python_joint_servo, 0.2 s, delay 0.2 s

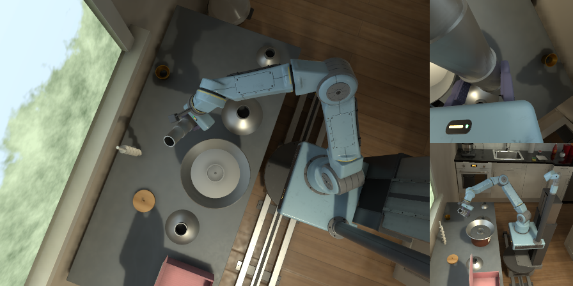R joints 48 42 68 92 -45 50 123, 651 -5 989, 41 32 -85, 86 -46 24, 49. Torso joints 411. Base. Camera 492 143 1950, 3 -10 -99, -94 -33 0
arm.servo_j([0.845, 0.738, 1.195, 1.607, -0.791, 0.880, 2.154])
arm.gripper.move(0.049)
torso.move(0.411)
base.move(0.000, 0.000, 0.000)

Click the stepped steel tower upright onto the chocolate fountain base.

arm.servo_j([1.074, 0.718, 1.472, 1.831, -0.582, 0.617, 2.317])
arm.gripper.move(0.040)
